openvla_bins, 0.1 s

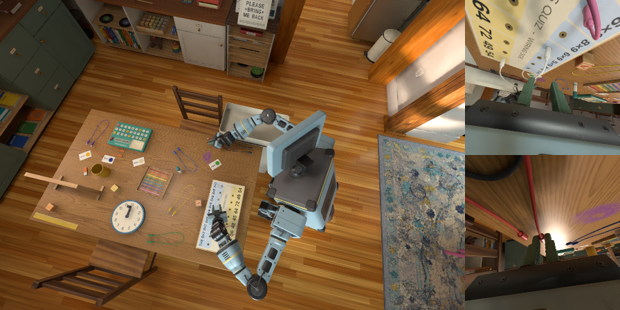R -176 -97 1509, -73 11 68, -18 92 -34, 11. L -101 331 1236, -13 -43 89, -99 12 -9, 32. Base. Camera 1417, 4 -34 -94

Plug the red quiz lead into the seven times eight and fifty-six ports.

133 122 113 126 134 131 0 128 128 128 128 128 128 73 128 128 128
